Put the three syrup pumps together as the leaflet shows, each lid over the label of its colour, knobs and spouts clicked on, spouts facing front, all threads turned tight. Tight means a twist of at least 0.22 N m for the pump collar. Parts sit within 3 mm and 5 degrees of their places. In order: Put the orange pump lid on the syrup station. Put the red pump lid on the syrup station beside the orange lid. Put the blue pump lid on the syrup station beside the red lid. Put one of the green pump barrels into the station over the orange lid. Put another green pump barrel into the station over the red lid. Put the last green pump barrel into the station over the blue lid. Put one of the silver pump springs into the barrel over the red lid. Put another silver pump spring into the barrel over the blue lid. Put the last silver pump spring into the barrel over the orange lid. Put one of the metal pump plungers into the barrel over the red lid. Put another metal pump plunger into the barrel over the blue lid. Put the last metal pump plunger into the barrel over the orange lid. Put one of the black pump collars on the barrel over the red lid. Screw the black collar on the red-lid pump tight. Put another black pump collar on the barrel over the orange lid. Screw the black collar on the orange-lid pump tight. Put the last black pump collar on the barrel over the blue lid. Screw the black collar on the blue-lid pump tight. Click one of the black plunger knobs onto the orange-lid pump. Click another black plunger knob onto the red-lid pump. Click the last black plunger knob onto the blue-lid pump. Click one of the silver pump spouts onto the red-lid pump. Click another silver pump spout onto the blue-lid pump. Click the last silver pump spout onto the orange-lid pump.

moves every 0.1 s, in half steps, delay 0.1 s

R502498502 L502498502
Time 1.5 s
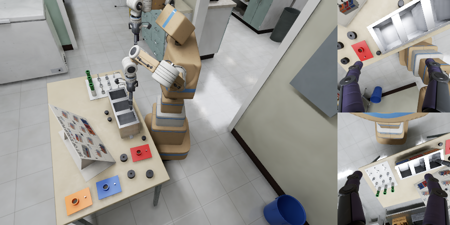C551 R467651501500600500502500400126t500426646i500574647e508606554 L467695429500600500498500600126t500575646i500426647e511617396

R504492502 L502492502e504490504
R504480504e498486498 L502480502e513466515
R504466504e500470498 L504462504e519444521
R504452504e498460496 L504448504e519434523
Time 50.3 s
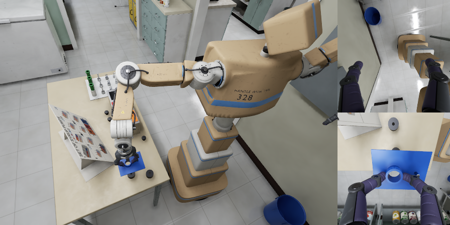C551 R471712337500600500593500537029t500478646i500523646e471613383 L710640367500600500403500475126t500575646i500426647e720554422

B494481473
B492475464
B490470457
R498498502 B488464450
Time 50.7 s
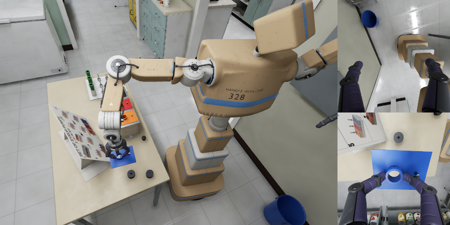C551 R455712351500600500596500529029t500478646i500523646e458612398 L695640360500600500401500484126t500575646i500426647e710554412

B486460443
B485456436
B483452431
B482450428
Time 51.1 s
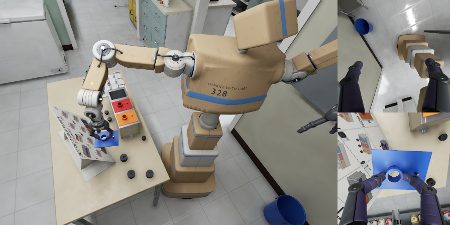C551 R428712380500600500599500512029t500478646i500523646e439612428 L666640348500600500400500501126t500575646i500426647e688554397

B481447425
B480445421
B480446421
B479445420
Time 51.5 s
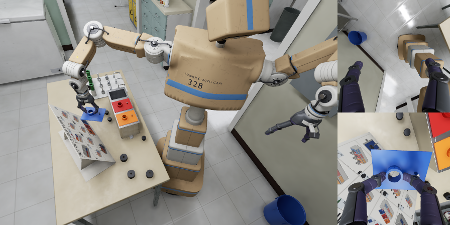C551 R404712419500600500600500493029t500478646i500523646e425612459 L631640342500600500402500520126t500575646i500426647e666554387

B479445421
B481447424
B481449425
B482451430
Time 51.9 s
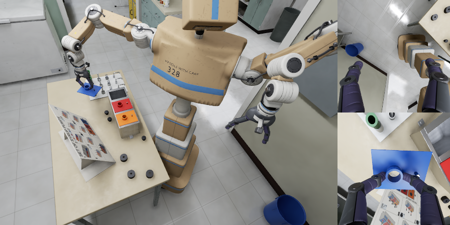C551 R384712477500600500595500468029t500478646i500523646e415612515 L584640344500600500410500544126t500575646i500426647e626554377

B483453433
B485458440
B486461444
B489467452
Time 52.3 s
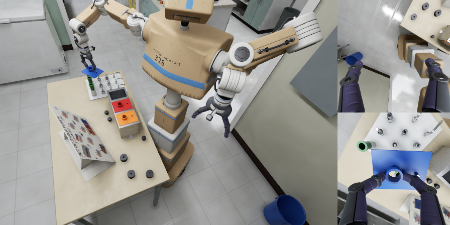C551 R380712521500600500587500450029t500478646i500523646e417612552 L551640353500600500421500561126t500575646i500426647e599554378

B491472459
B492476466
B494482475
B497489484
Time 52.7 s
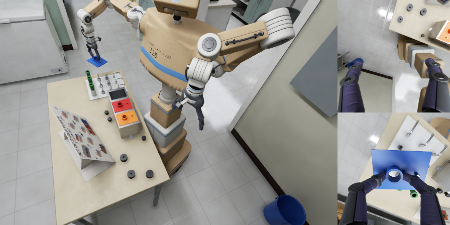C551 R381712546500600500581500441029t500478646i500523646e420612568 L534640360500600500427500569126t500575646i500426647e587554379

B499495492
hold
hold
hold
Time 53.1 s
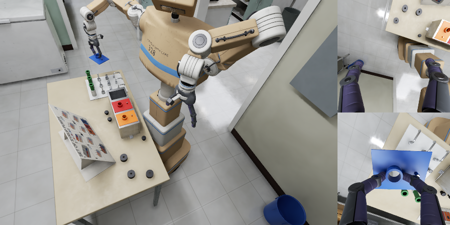C551 R382712552500600500579500439029t500478646i500523646e422612574 L529640362500600500429500571126t500575646i500426647e582554380

hold
R511500489500498500500
R522500469500494500500
R537502440500484500500
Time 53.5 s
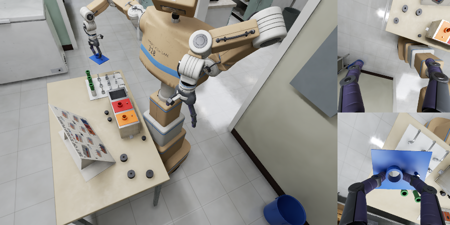C551 R383713551500600500580500440029t500478646i500523646e422612574 L529640363500600500429500571126t500575646i500426647e582554380

R551504419500476500500
R557506407500468500500
R557508407500464500500
R555508411498462500500
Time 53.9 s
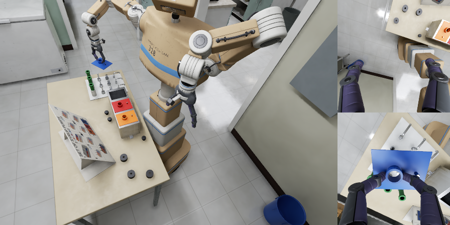C551 R393714534500600500590500456029t500478646i500523646e417615570 L529640362500600500429500571126t500575646i500426647e582554380

R555508415498460500500
R553506419500460500500 L504498500
R551506421500462500500
R548506423498462498500
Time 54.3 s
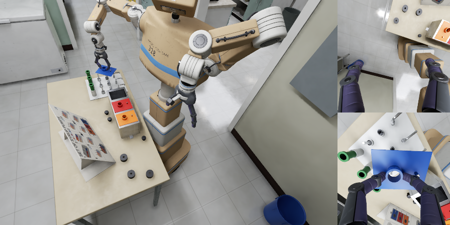C551 R403716518500600500598500480029t500478646i500523646e412619563 L529640362500600500429500571126t500575646i500426647e582554380

R551506421498460498500
R553506417500460500500e457532411
R553508417500462500500
R555508411500460500500e462522384
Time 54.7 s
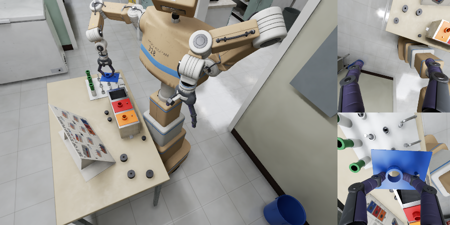C551 R413718502500600500600500508029t500478646i500523646e403626549 L529640362500600500429500571126t500575646i500426647e582554380

R559508407500462500500e467510366
R557510409500468500500e478502363
R551514421500474500500e495508378
R539516442500482500500
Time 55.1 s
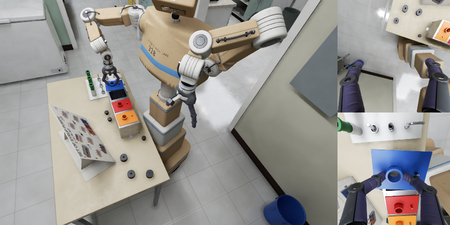C551 R424721483500600500594500534029t500478646i500523646e397629523 L529640362500600500429500571126t500575646i500426647e582554380

R524516465498492500500
R511510487
hold
R502498502
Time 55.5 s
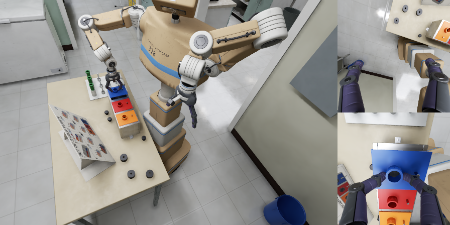C551 R430725474500600500591500542029t500478646i500523646e398632510 L529640362500600500429500571126t500575646i500426647e583554381

R502498502
hold
hold
R500496504
R500496506
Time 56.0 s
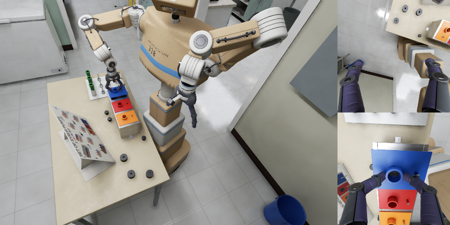C551 R430725474500600499591500541029t500478646i500523646e398632511 L529640362500600500429500571126t500575646i500426647e583554380

R500498504500498500500
hold
hold
hold
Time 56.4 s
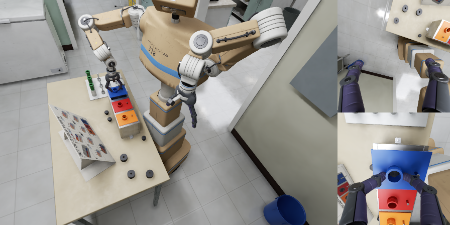C551 R429725475500600499591500542029t500478646i500523646e398632511 L529640362500600500429500571126t500575646i500426647e583554380

R502508500500502500500
R502518500
R502516500
R502510500
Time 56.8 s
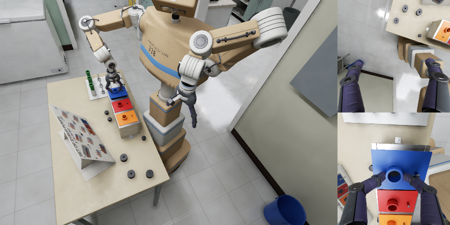C551 R429727474500600500591500541029t500478646i500523646e398634511 L529640362500600500429500571126t500575646i500426647e583554380

R502508502
R502508502
R502508502
R502506502
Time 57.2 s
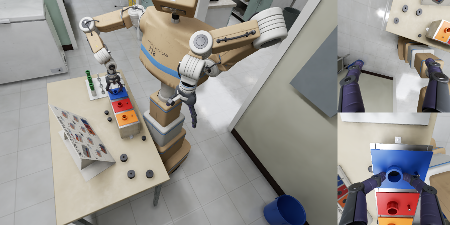C551 R429730474500600500591500541029t500478646i500523646e399635511 L529640362500600500429500571126t500575646i500426647e583554380

R500506502
R500506502
hold
hold
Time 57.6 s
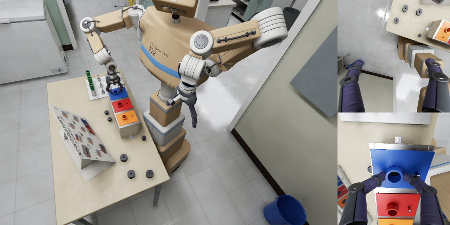C551 R429730474500600500591500541028t500478645i500523646e399636511 L529640362500600500429500571126t500575646i500426647e582554380

R500496502
R500488502
R502488500
hold
R504500500
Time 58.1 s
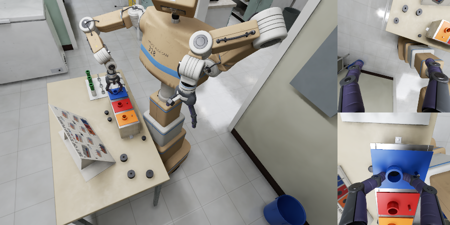C551 R429729474500600500591500541028t500478646i500523646e399635510 L529640362500600500429500571126t500575646i500426647e582554380

R502506502
R500508502
R500508504
hold
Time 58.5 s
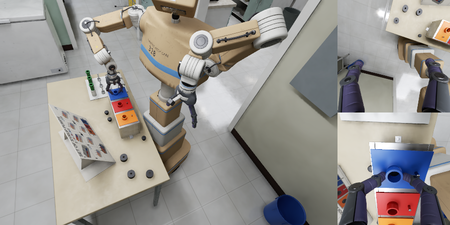C551 R430730474500600499591500541028t500478646i500523646e399636510 L529640362500600500429500571126t500575646i500426647e583554380

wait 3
Rt500507498i500488497
Rt500501500i500499500
R500496502t500498500i500502500
Rt500496500i500504500
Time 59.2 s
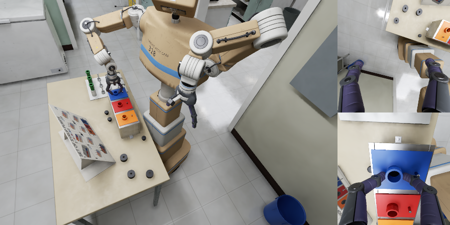C551 R429731474500600500591500541031t500477646i500524646e399636511 L529640362500600500429500571126t500575646i500426647e583554380

Rt500491500i500508500
R502498502t500491500i500509500
Ri500506500
Ri500502500
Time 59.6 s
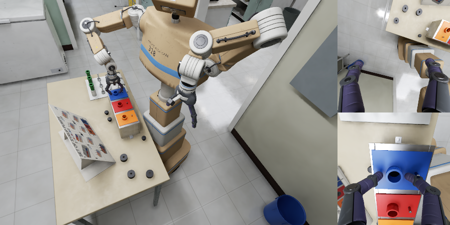C551 R429731474500600500591500541049t500467646i500533646e399636511 L529640362500600500429500571126t500575646i500426647e583554380

hold
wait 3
R496482506
R487466513t500501500i500499500
R466460528
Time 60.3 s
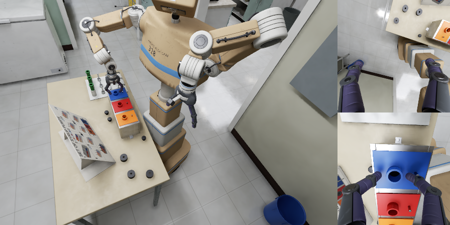C551 R428728475500600499591500541049t500467646i500533646e398634513 L529640362500600500429500571126t500575646i500426647e583554380

R443464545
R425478558
R414494565
R410504567
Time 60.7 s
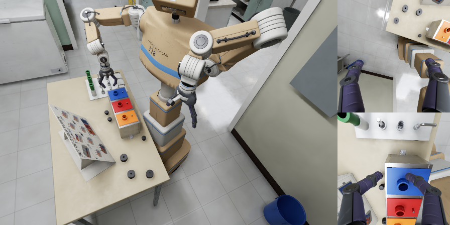C551 R413724486500600499591500541048t500467646i500532646e398628530 L529640362500600500429500571126t500575646i500426647e583554380

R408506569e514480567
R408506569e513478553
R412506567e514486545
R412506567502500502500
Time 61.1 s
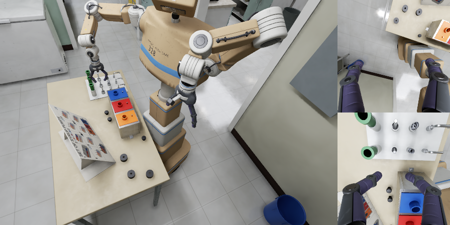C551 R394725500501600499591500541048t500467646i500532646e401624543 L529640362500600500429500571126t500575646i500426647e582554380

R412506567
R416508563
R425512558
R446514541
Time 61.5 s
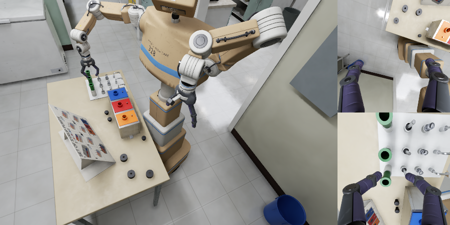C551 R375728513501600500591499541048t500467646i500532646e402624546 L529640362500600500429500571126t500575646i500426647e582554380

R469514522
R487508511
R498502504
R504498500
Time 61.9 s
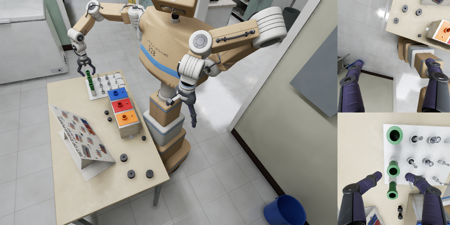C551 R371730517500600500591500541048t500467646i500532646e402625545 L529640362500600500429500571126t500575646i500426647e582554380

hold
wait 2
R504496498
hold
R504496498
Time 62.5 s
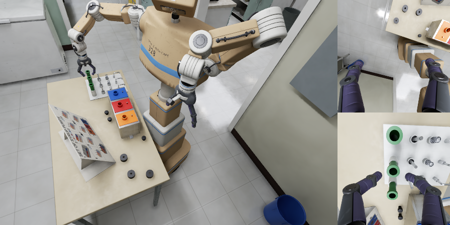C551 R371731516500600500591500541048t500467646i500532646e402625545 L529640362500600500429500571126t500575646i500426647e582554380

hold
hold
R502504498
R502514498
R502522498
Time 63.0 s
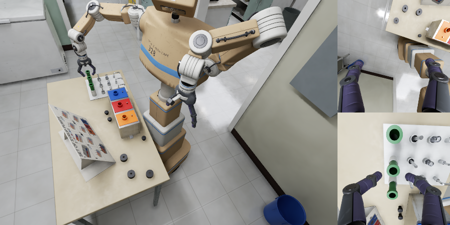C551 R371731516500600500591500541048t500467646i500532646e401626545 L529640362500600500429500571126t500575646i500426647e582554380

R502526498498500500500t500505500i500495500
R504522500
R504516500t500505500i500495500
R502506502t500505500i500495500
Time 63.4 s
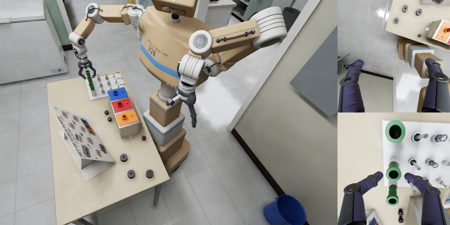C551 R371737516501600500591500541040t500471646i500528647e401629542 L529640362500600500429500571126t500575646i500426647e582554380

Rt500505500i500495500
Rt500505500i500495500
Rt500505500i500495500
Rt500502499i500496499
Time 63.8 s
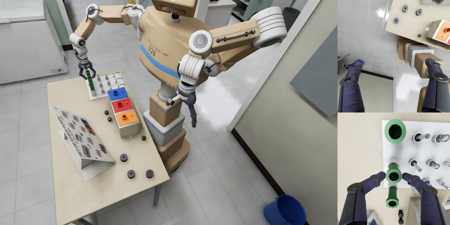C551 R371738516500600500591500541031t500476646i500524647e401629542 L529640362500600500429500571126t500575646i500426647e583554380

Rt500506498i500490497
Rt500511496i500483494
Rt500512496i500482494
R504494500t500515495i500479492
R504480500t500522491i500468486
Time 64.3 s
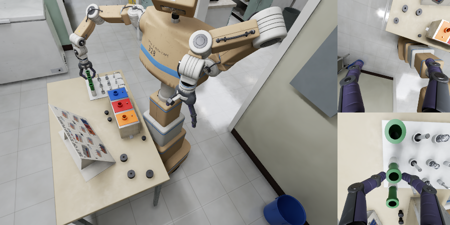C551 R371738516500600500591500541029t500477646i500523646e401629542 L529640362500600500429500571126t500575646i500426647e582554380

R502464500t500525489i500465483
R502446500t500526489i500464482
R504434498
R506424498i500464482
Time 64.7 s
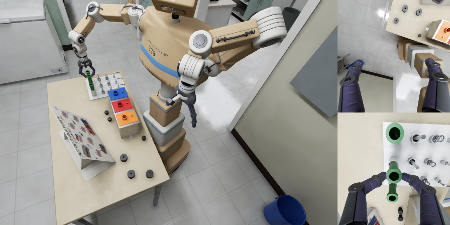C551 R371732516500600500591500541026t500479645i500521646e402626545 L529640362500600500429500571126t500575646i500426647e582554380

R508424494
R521420477
R538420458
R553426441e492472492
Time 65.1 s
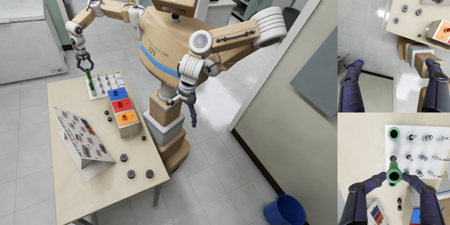C551 R374714513500600499591501541026t500479645i500522646e403619551 L529640362500600500429500571126t500575646i500426647e582554380

R564440429e487480475
R570460424e480490461
R577476416e475488445
R577486414e474478428 Le496500498
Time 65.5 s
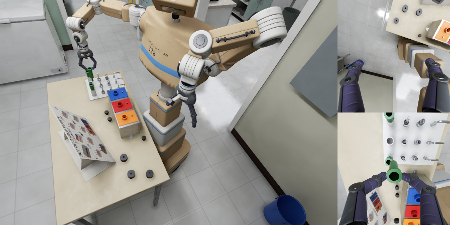C551 R387704498499600500591501541026t500479645i500522646e400615544 L529640362500600500429500571126t500575646i500426647e582554380

R575488414e477472417
R577488416e479476411
R577488418e485484405
R577488416e492480395
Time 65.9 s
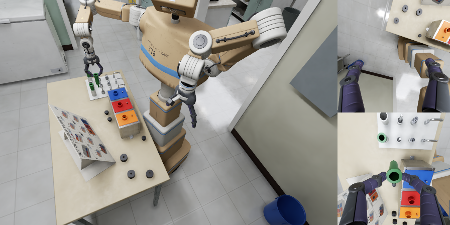C551 R402702480499600500591501541026t500479645i500522646e396610526 L529640362500600500429500571126t500575646i500426647e582554380

R577488416e500476390
R577488416e508480388
R575488418e518490391
R577488416
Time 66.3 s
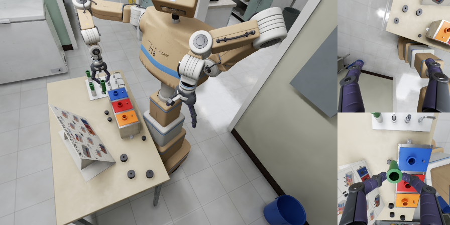C551 R416700465500600500591500541026t500479645i500522646e397607508 L529640362500600500429500571126t500575646i500426647e583554381

R575488418e538486390
R575488416e546478394
R575488418e554484401
R575490420
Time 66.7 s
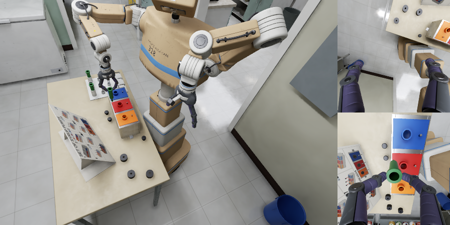C551 R433698445500600500591500541026t500479645i500522646e407603480 L529640362500600500429500571126t500575646i500426647e583554380

R575490418
R568494424
R562496431
R547504451
